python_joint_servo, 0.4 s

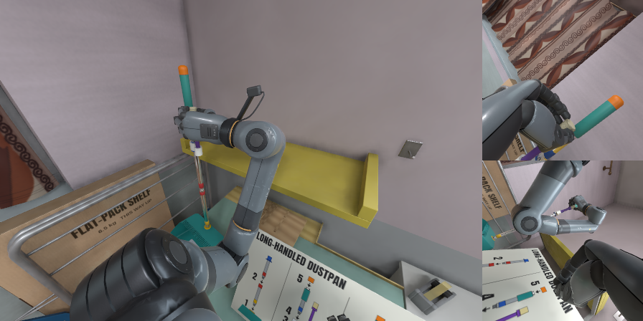R joints 56 67 -108 130 -93 -44 119, 327 40 1072, 61 60 -52, -3 67 74, 0, tips 15 38 123, 24 48 124, 6 50 124, -13 51 121. L joints 28 13 20 128 -95 -94 109, 297 496 1434, 28 96 -1, 96 -28 -4, 15, tips 16 -27 124, 25 -58 125, 6 -59 125, -13 -56 121. Torso joints 776. Head 50 31. Camera 108 69 1554, 55 66 -52, 77 -64 0
right.servo_j([0.982, 1.171, -1.880, 2.272, -1.628, -0.769, 2.083])
right.gripper.move(0.000)
right.move_thumb(0.015, 0.038, 0.123)
right.move_index(0.024, 0.048, 0.124)
right.move_middle(0.006, 0.050, 0.124)
right.move_ring(-0.013, 0.051, 0.121)
left.servo_j([0.495, 0.220, 0.340, 2.231, -1.652, -1.648, 1.905])
left.gripper.move(0.015)
left.move_thumb(0.016, -0.027, 0.124)
left.move_index(0.025, -0.058, 0.125)
left.move_middle(0.006, -0.059, 0.125)
left.move_ring(-0.013, -0.056, 0.121)
torso.move(0.776)
head.move(0.873, 0.542)

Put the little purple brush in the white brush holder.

right.servo_j([0.982, 1.172, -1.880, 2.275, -1.626, -0.769, 2.080])
right.move_thumb(0.016, 0.041, 0.122)
right.move_index(0.024, 0.051, 0.124)
right.move_middle(0.006, 0.049, 0.124)
left.servo_j([0.414, 0.205, 0.326, 2.242, -1.643, -1.663, 1.982])
left.gripper.move(0.000)
left.move_thumb(0.018, -0.040, 0.121)
left.move_index(0.023, -0.049, 0.122)
left.move_middle(0.006, -0.057, 0.124)
left.move_ring(-0.014, -0.055, 0.120)
